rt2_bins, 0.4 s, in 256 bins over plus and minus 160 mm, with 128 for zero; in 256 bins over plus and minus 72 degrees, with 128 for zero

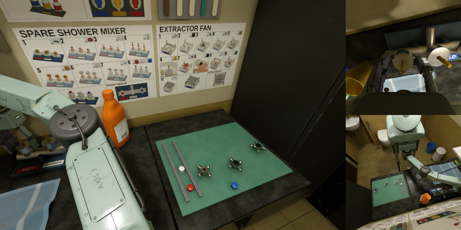R 747 417 88, 0 0 -100, -10 -99 0, 58. Base. Head -13 34. Camera 242 -21 488, 80 -19 -57, -23 -97 0

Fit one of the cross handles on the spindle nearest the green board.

0 128 128 137 128 128 128 131 128 128 128 128 128
